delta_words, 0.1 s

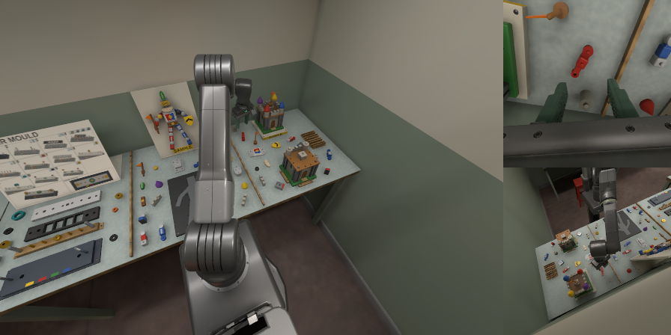R -54 631 832, -9 99 11, -76 0 -65, 50. Base. Camera 744, 0 77 63, 100 0 0

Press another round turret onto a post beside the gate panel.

R left 31 down 14 away 45 tipaway 1 cw 4 tipleft 1 B500500500
